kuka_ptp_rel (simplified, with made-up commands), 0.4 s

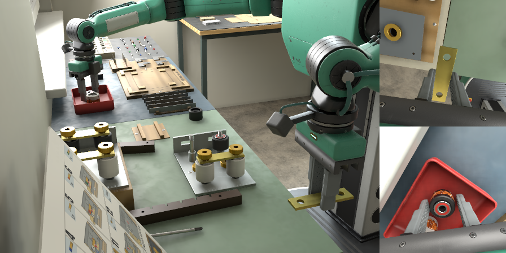R joints 83 44 -88 68 86 -85 74, 719 -376 24, 0 0 -100, -76 -65 -1, 47. L joints 118 81 -116 105 94 -90 17, 496 517 122, 0 0 -100, -10 -99 0, 25. Torso joints 488. Base. Camera 879 964 504, -32 -85 -42, -93 37 -3

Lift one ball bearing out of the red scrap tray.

R: PTP_REL {A1 1.42, A2 0.21, A3 0.83, A4 0.48, A5 0.29, A6 -2.09, A7 0.20}
L: GRIP(15.2)
